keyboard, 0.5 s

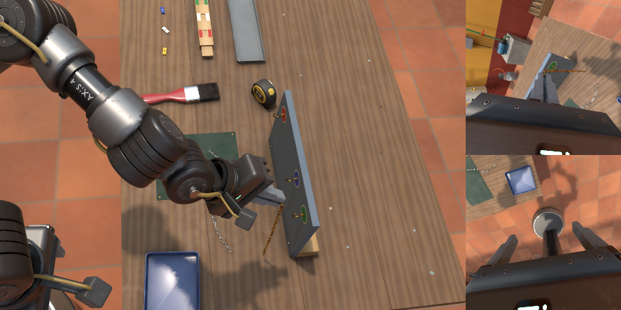R -177 609 106, 0 100 0, 4 0 -100, 110. L 141 731 305, 75 65 9, -59 74 -32, 4. Base. Camera 1863, 8 88 47, 100 -9 0

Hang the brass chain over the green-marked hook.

L> d55 r2 s1 i9 e8 j1 x4
